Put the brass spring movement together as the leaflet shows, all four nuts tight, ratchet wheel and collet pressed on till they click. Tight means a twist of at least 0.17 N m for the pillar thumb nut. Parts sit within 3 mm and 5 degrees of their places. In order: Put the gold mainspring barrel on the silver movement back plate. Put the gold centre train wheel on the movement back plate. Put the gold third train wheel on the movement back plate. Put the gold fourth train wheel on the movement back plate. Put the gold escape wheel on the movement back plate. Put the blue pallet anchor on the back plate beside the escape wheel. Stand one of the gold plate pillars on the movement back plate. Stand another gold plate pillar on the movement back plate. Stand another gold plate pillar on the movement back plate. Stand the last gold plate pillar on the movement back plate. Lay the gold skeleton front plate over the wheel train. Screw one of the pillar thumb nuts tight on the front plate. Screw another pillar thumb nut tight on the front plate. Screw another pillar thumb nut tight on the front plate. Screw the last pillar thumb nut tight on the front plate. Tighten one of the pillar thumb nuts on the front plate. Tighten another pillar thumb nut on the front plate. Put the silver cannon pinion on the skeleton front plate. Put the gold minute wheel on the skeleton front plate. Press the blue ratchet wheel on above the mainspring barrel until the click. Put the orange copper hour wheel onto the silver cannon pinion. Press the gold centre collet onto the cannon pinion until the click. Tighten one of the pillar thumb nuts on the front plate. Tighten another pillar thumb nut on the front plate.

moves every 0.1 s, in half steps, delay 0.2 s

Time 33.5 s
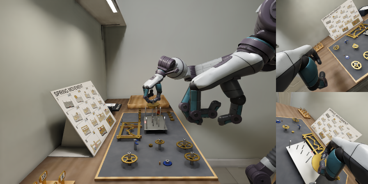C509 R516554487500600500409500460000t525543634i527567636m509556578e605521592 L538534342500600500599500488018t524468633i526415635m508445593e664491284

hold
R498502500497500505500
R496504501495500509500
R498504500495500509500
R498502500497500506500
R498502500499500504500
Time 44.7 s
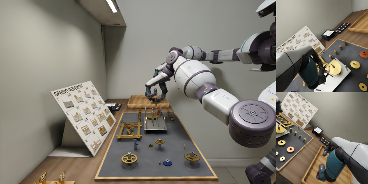C509 R544534577500600500400500494019t524531633i525586635m509554593e675488628 L520549476500600500596500472000t524458633i527432635m508445579e582546371

L502504500503500506500
L502506500503500506500
hold
L500504498500500502500
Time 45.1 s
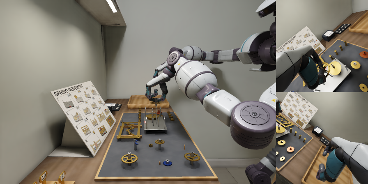C509 R544534577500600500400500494019t524531633i525586635m509554593e675488628 L520550477497600501596504472000t524458633i527432635m508445579e583547370

L500504500500502502500
L500508500500510500500
L500508500500520500500
L500508500500524500500t501495498
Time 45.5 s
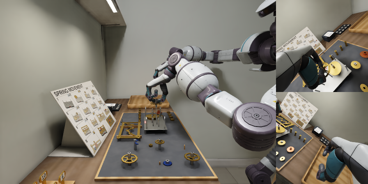C509 R544534577500600500400500494019t524531633i525586635m509554593e675488628 L520551477495600502595505471000t524458633i527432635m508445579e583548369

L500506500502526500500i501506497
L498504500502524500500t501493497i501507496
L498502498502518500500t502492497i502508496
L500500500502510500500t502491496i502509495
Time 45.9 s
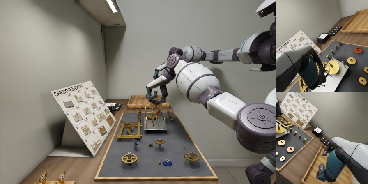C509 R544534577500600500400500494019t524531633i525586635m509554593e675488628 L520553477496600502588505452000t524458633i527432635m508445579e585547365

hold
L500500500500500500500
hold
L502502500
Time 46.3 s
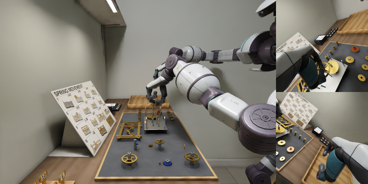C509 R544534577500600500400500494019t524531633i525586635m509554593e675488628 L520553477496600503585505448000t524457633i528432635m508445579e585547364

L502510500
L500522500
L500534500e509510493
L502542500t502491496i502510494
